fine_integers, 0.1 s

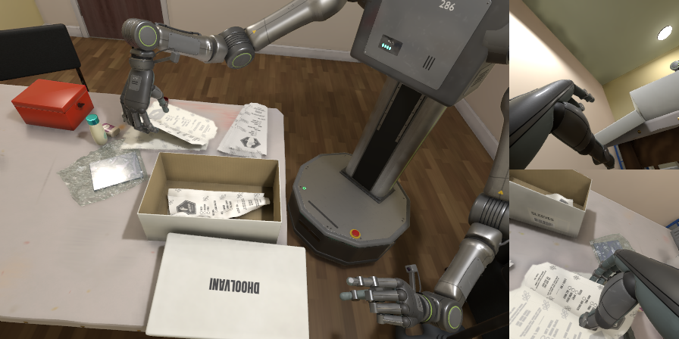R 757 -381 790, -27 -6 -96, 83 48 -27, 62, tips 15 5 148, 25 84 150, 5 86 149, -15 86 144, -33 94 130. L 658 320 738, 72 -67 -19, -25 0 -97, 77, tips 18 10 148, 25 -122 149, 7 -48 76, -12 -44 70, -25 -45 64. Camera 997 336 1367, -46 -49 -74, -78 62 7
75726,-38053,79016,-14724,-25209,2875,6210,1477,482,14823,2475,8393,14973,468,8551,14929,-1507,8622,14444,-3296,9430,12958,65829,31967,73788,-10266,18870,-16837,7732,1787,1027,14768,2505,-12152,14927,667,-4817,7596,-1179,-4426,7021,-2544,-4531,6433

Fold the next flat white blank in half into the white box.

75651,-38570,79426,-14216,-24282,5272,6220,1470,475,14821,2479,8388,14975,465,8547,14932,-1508,8677,14447,-3287,9436,12955,65800,31966,73810,-10256,18870,-16840,7646,1858,1035,14729,2500,-12144,14930,670,-4770,7659,-1203,-4449,6970,-2521,-4527,6437
